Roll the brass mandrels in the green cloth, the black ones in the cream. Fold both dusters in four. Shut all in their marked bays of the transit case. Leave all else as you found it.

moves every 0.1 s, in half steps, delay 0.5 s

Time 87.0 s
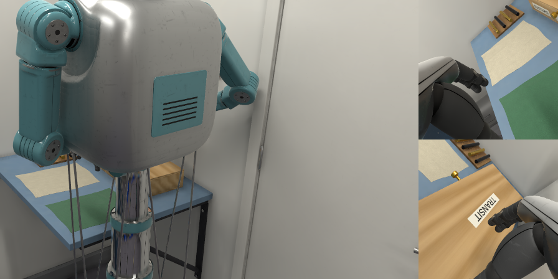C520 R469673673500600500427500568096t515488623i521606624m504606625e538589621 L411659599500600500573500431096t515512623i521394624m504394625e401609513

hold
L498498499502504501500
L497496497506510500500
L498494495508514501500
L496494494510514501500
L496492494512516502500
L496492494512518502500
L494492494513520500500
L494492494515520501500
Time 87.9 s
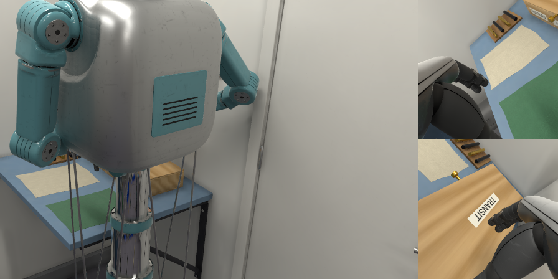C520 R469673673500600500427500568096t515488623i521606624m504606625e538589621 L410658599500600503569502428096t515512623i521394624m504394625e400609512

L492492493515522501500
L492490493514522503500
L492490493516524503500
L493492491516524502500
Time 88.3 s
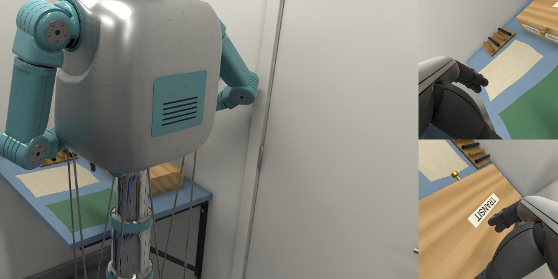C520 R469673673500600500427500568096t515488623i521606624m504606625e538589621 L410656598499599511560510420096t515512623i521394624m504394625e395608506

L493490491516524502500
L492490493516526502500
L492490493516526502500e459476479
L490490492516526502500
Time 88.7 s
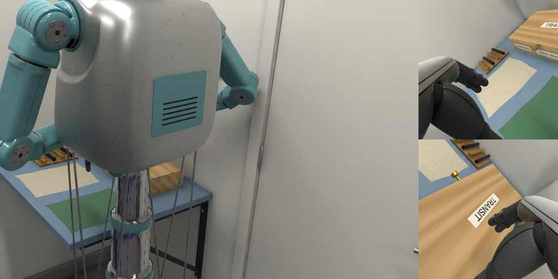C520 R469673673500600500427500568096t515488623i521606624m504606625e538589621 L408654597500597522545520413096t515512623i521394624m504394625e388606499

L490490492516526502500
L490490492516526502500
L490490492516526502500
L490490492516524502500
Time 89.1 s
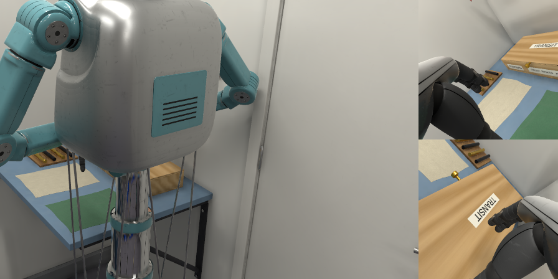C520 R469673673500600500427500568096t515488623i521606624m504606625e538589621 L406652595504594534528531409096t515512623i521394624m504394625e380602493

L491490495516524502500
L492492493516526502500
L490492492516524502500
L492492493516524502500
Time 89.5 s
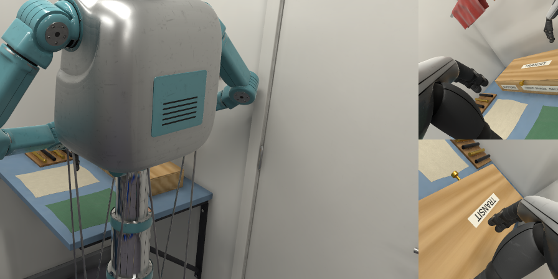C520 R469673673500600500427500568096t515488623i521606624m504606625e538589621 L405650594510589544509543410096t515512623i521394624m504394625e373597488

L491492495515522501500
L493492495515522501500
L493492495514522503500
L493492495512520502500
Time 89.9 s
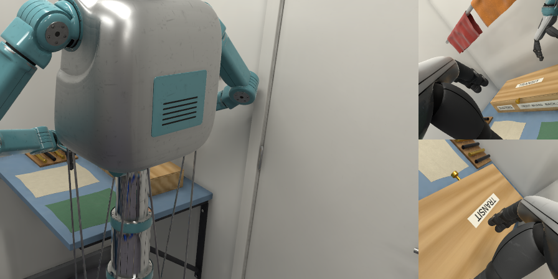C520 R469673673500600500427500568096t515488623i521606624m504606625e538589621 L403647593518584552492554416096t515512623i521394624m504394625e371595485

L493492495512518502500
L493494495513516500500
L495494496511516500500
L494494498508514501500
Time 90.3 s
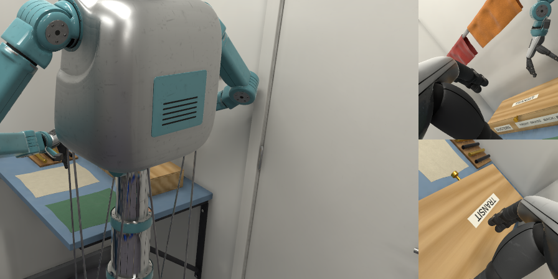C520 R469673673500600500427500568096t515488623i521606624m504606625e538589621 L402645592526578557478563425096t515512623i521394624m504394625e372595482

L494496498506510502500
hold
L500500500
hold
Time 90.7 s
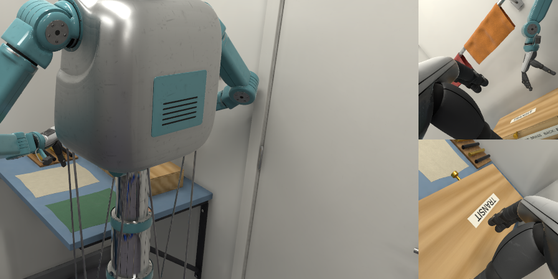C520 R469673673500600500427500568096t515488623i521606624m504606625e538589621 L400643591533573560468569435096t515512623i521394624m504394625e372595483

hold
hold
B499500500
B492502500
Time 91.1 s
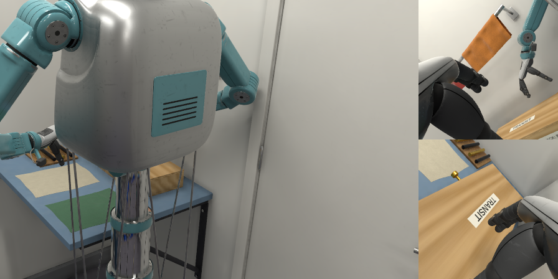C520 R469673673500600500427500568096t515488623i521606624m504606625e538589621 L400643590536571561463571440096t515512623i521394624m504394625e371595485

B480506500
B466511500
B455514500
B448516500
B445517500
B445517500
B448516501
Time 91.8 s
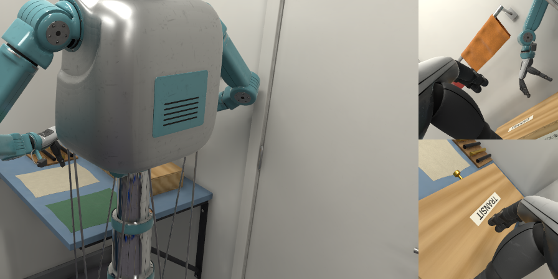C520 R471673671500600500427500568096t515488623i521606624m504606625e540589617 L401643588537571560463570439096t515512623i521394624m504394625e373595481

B454514501
B463511500
B475507500
B489503500
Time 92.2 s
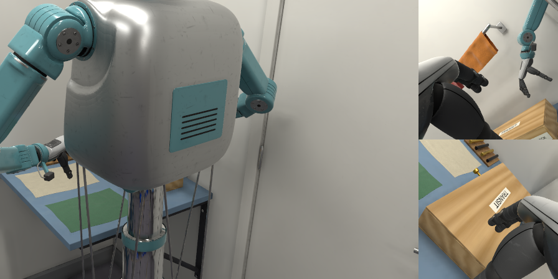C520 R483673650500600500427500568096t515488623i521606624m504606625e552589597 L414643567536571561463571440096t515512623i521394624m504394625e385595461

hold
hold
hold
hold
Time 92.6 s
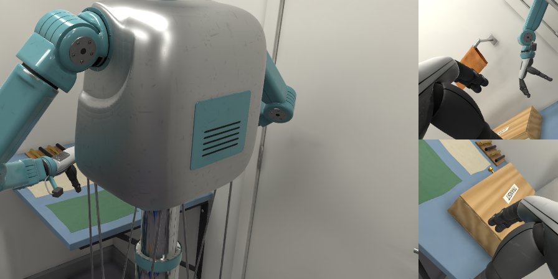C520 R494672630500600500427500568096t515488623i521606624m504606625e563589578 L425642547536571561463571440096t515512623i521394624m504394625e396595442

hold
hold
hold
R494498494 L497502497498494499500
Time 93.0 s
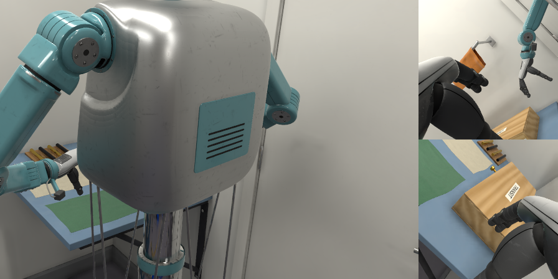C520 R495673629500600500427500568096t515488623i521606624m504606625e564589576 L426643546536571561463571439096t515512623i521394624m504394625e397595439

R490494486 L495502490494490500500
R488492479501500503500 L494502487494488500500
R488492479 L491504488494486498500
R486492480502500501500 L491504488492484497500
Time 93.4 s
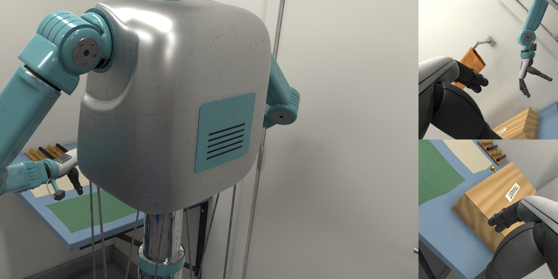C520 R495673628500600500427500568096t515488623i521606624m504606625e564589576 L426643545536571561463571440096t515512623i521394624m504394625e397595439

R484492479502500501500 L491504488492484499500
R485492478501500503500 L492502487492482499500
R484490473501500503500 L491504484492480499500
R484490473 L489504483490480499500
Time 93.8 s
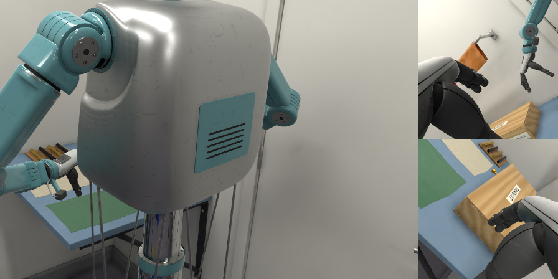C520 R493672626499600500427499568096t515488623i521606624m504606625e564590573 L425643544533573560467569435096t515512623i521394624m504394625e398594436

R481490474502500501500 L488504485490480499500
R480490472503500503500 L488506485490480499500
R479488469 L489506483490478499500
R479488469 L490504481489478500500
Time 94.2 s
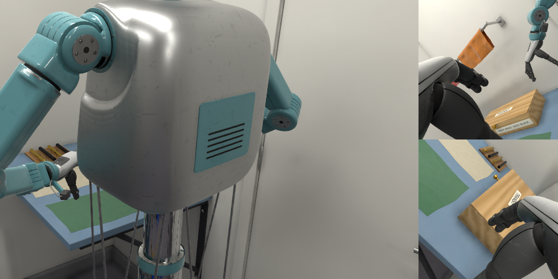C520 R490670621498600501427498568096t515488623i521606624m504606625e564592569 L423644541526576560477565428096t515512623i521394624m504394625e399593432

R478488471502500501500 L489504483489478500500
R479488469503500503500 L486506485490478499500
R479488469 L487506483488476498500
R479488469501500503500 L488504481488476498500
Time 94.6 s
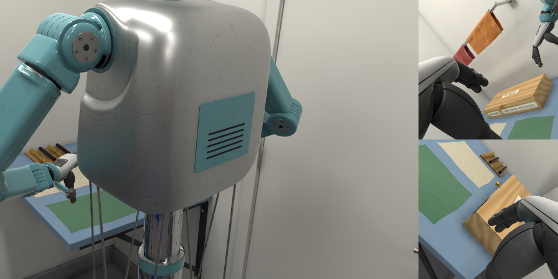C520 R486667615497600503427495568096t515488623i521606624m504606625e564594563 L420645538518580557489559420096t515512623i521394624m504394625e401592427

R478488467501500503500 L487504483488476498500
R478488467501500503500 L486506485488476498500
R477488469504500501500 L487506483490476499500
R479488469504500501500 L487506483489476500500
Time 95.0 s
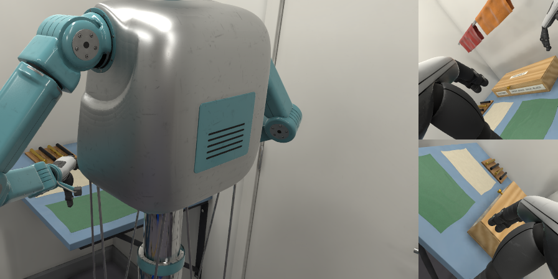C520 R481665609495600505427493568096t515488623i521606624m504606625e562596557 L417647534510584553504553415096t515512623i521394624m504394625e404591422

R479488469501498503500 L487506483487478500500
R479488469501498503500 L486504485488478498500e507502498
R479490469501500503500 L486506485490476499500e509504499
R479490469501500503500 L488506485490478499500e515506501
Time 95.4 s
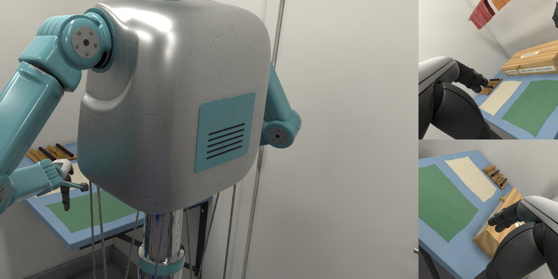C520 R477662602493600506427491568096t515488623i521606624m504606625e560598550 L414648529502589546520544413096t515512623i521394624m504394625e407591419

R481488470501500503500 L488506485488478498500e516508502
R480488472504500501500 L488504485489478500500
R480490474 L488504485489480500500
R481490474501500503500e494502487 L488504485490480499500
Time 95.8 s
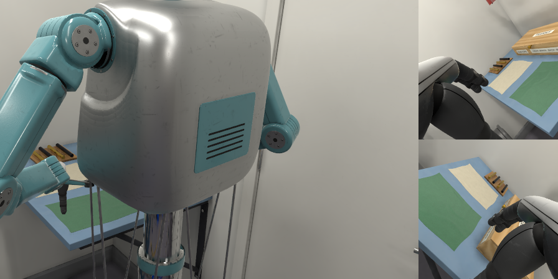C520 R472659595492599508427489567096t515488623i521606624m504606625e558600544 L410649525496593538536536414096t515512623i521394624m504394625e410591418

R483490475501500503500e503500499 L488504487490482499500
R485492476e499500497 L489504488492482499500
R485492478501500503500e497500497 L491504490492482499500
R485492478e499500497 L491504490492484499500
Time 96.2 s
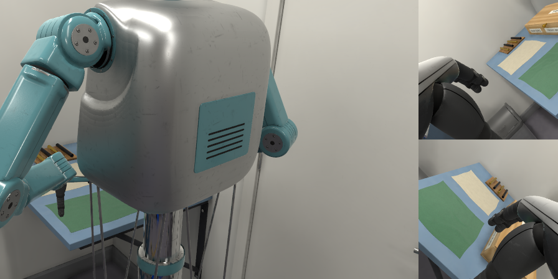C520 R468657589490599509427487567096t515488623i521606624m504606625e555600537 L408650522491595529550529419096t515512623i521394624m504394625e414593418

R486492480e498500499 L491504490492486499500
R487492483502500501500e496500499 L491504490494486500500
R488494485e498502499 L493504491494488500500
R494496492
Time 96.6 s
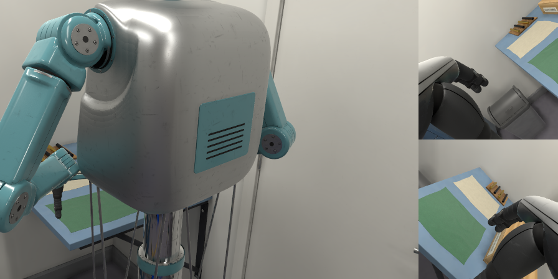C520 R464655583489599510428485567096t515488623i521606624m504606625e554601535 L405651518489597521562523425096t515512623i521394624m504394625e417594418

hold
R500500500
hold
hold
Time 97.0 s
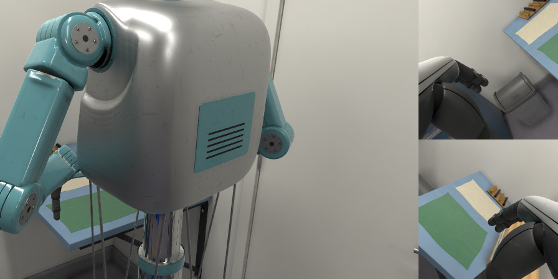C520 R461653579488599511428483567096t515488623i521606624m504606625e553601534 L403652516487598514570519431096t515512623i521394624m504394625e419596420

hold
B500502498
B500508492
B501516484
B501525475
B501534467
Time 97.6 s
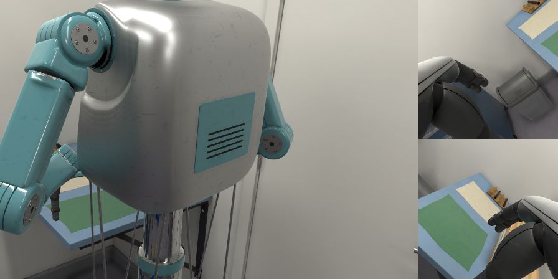C520 R460653578488599512428483567096t515488623i521606624m504606625e553601534 L402653515487598512572517433096t515512623i521394624m504394625e420597420

B501541460
B502548454
B503553448
R496500499500500500500 B503558443
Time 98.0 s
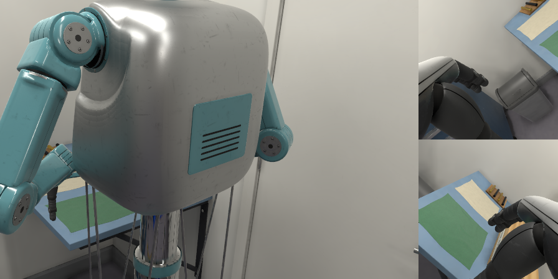C520 R460653575488599512430483570096t515488623i521606624m504606625e551601530 L400653515487598512569517430096t515512623i521394624m504394625e415597420

B503562439
L498500499 B504565436
B504567434
B504567433
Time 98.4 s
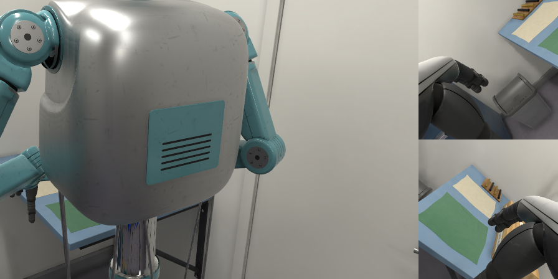C520 R455653564490599514440483578096t515488623i521606624m504606625e541601509 L388653512489598514560518422096t515512623i521394624m504394625e393597416

B504567433
B504566435
B504563438
B504559442
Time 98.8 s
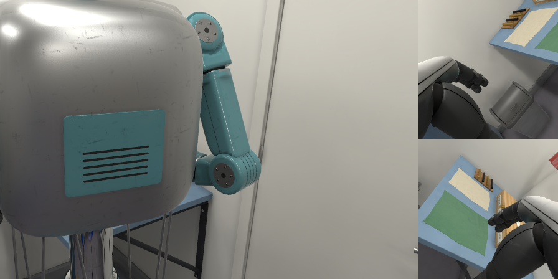C520 R447653549492599515456483588096t515488623i521606624m504606625e522601480 L371653511492598516543518412096t515512623i521394624m504394625e359597416

B503554446
B502549451
B502543458
B501535465
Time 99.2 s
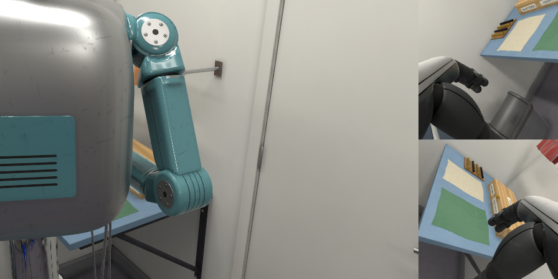C520 R435653536496599517475483595096t515488623i521606624m504606625e494601452 L353653514496598517524518405096t515512623i521394624m504394625e321597424

B501527473
B500519481
B500511489
hold
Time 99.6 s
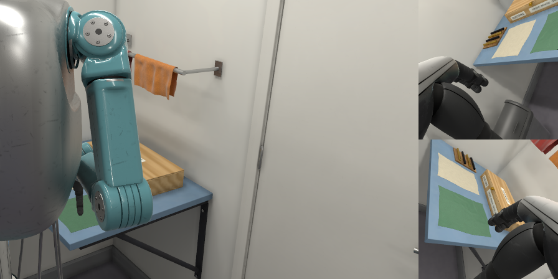C520 R424653527499599517491483598096t515488623i521606624m504606625e467601434 L339653519498598517509517402096t515512623i521394624m504394625e292597436

hold
hold
hold
hold
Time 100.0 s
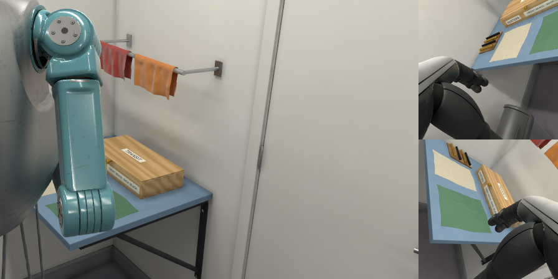C520 R418653524500599517499483599096t515488623i521606624m504606625e452601427 L333653522500598517501517402096t515512623i521394624m504394625e278597444

hold
B502502497
B508507489
B515513480
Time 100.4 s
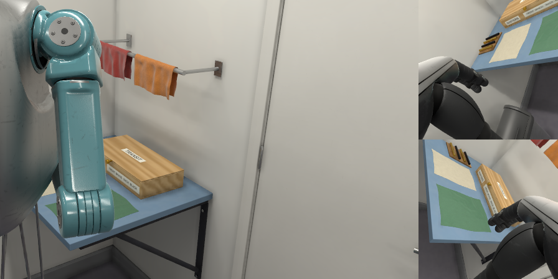C520 R418653524500599517499483599096t515488623i521606624m504606625e451601427 L334653523500598517501517402096t515512623i521394624m504394625e277597445

B521519471
B527524462
B533528455
B538532449
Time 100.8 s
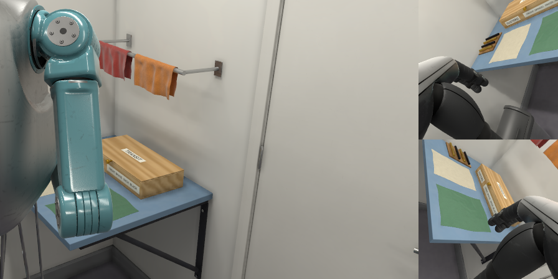C520 R418653524500599517500483599096t515488623i521606624m504606625e450601427 L333652523500598518500518402096t515512623i521394624m504394625e276597445

B542535443
B545538437
B548541433
B551542431
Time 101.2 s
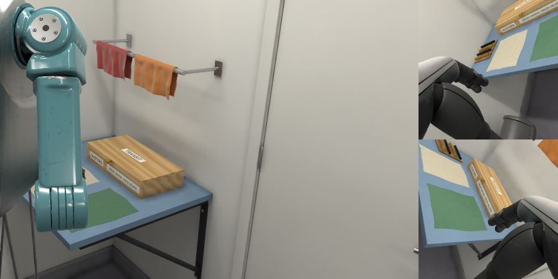C520 R416653530502599517510483598096t515488623i521606624m504606625e440601429 L331653538502598518490518402096t515512623i521394624m504394625e268597463

B553543430
B553543429
B552542430
B550541432
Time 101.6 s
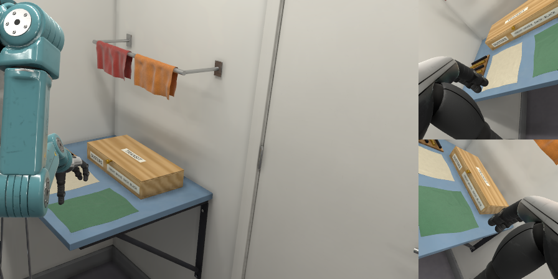C520 R414653542505599516527483595096t515488623i521606624m504606625e420601438 L332653565505598517472518406096t515512623i521394624m504394625e257597501

B547540435
B544537439
B541534444
B536531450
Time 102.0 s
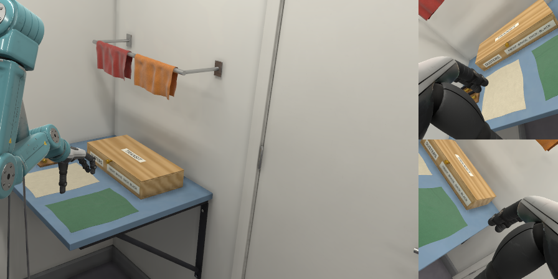C520 R414653556508599515548483586096t515488623i521606624m504606625e397601453 L339653597508598515452517414096t515512623i521394624m504394625e251597550

B531527457
B525522465
B519516474
B512511483
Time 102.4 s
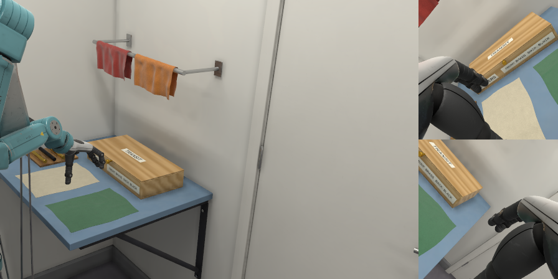C520 R416653568511599513564483575096t515488623i521606624m504606625e379601471 L351653623511598513436517425096t515512623i521394624m504394625e256597596

B506506491
hold
hold
hold
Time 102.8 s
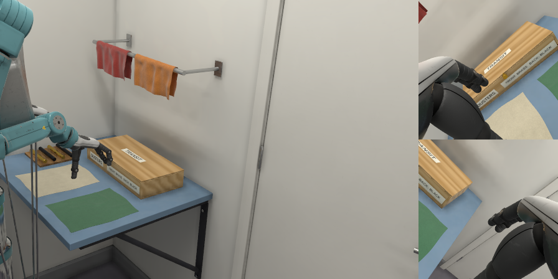C520 R419653576513599511573483567096t515488623i521606624m504606625e369601485 L362653638513598512427517434096t515512623i521394624m504394625e265597626

hold
hold
hold
hold
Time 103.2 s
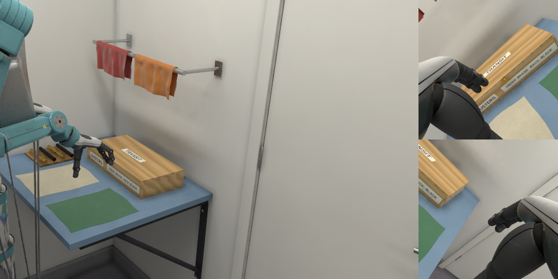C520 R420653577513599511574483565096t515488623i521606624m504606625e367601489 L364653641513598511426517435096t515512623i521394624m504394625e268597633

hold
B500500495
B500500481
B500500464
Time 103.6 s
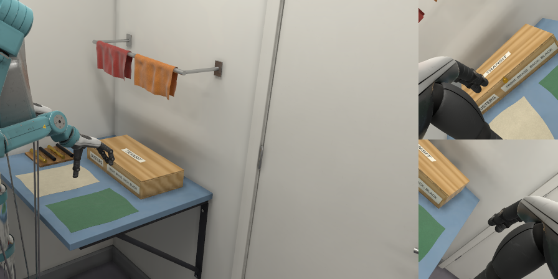C520 R420653577513599511574483565096t515488623i521606624m504606625e367601489 L364653641513598511426517435096t515512623i521394624m504394625e268597633

B500500450
B500500441
B500500437
B500500439
